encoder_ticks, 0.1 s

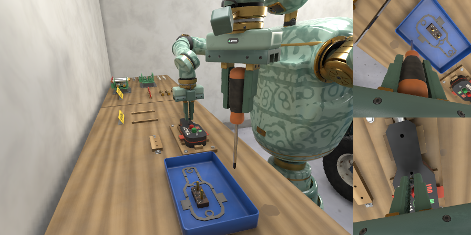R joints 111 25 -103 111 125 -93 20, 432 -71 89, -1 0 -100, -100 -2 1, 8. L joints 149 60 -121 105 156 -120 113, 445 338 263, -1 0 -100, 53 -85 0, 29. Torso joints 275. Base. Camera 619 662 375, -17 -92 -35, -98 20 -5
3311,2336,871,3308,3467,984,2281,8,3741,2734,673,3244,3822,687,3329,29,275,0,0,2048

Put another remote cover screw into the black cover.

3308,2337,868,3308,3462,987,2283,5,3741,2734,673,3244,3822,687,3329,0,275,0,0,2048
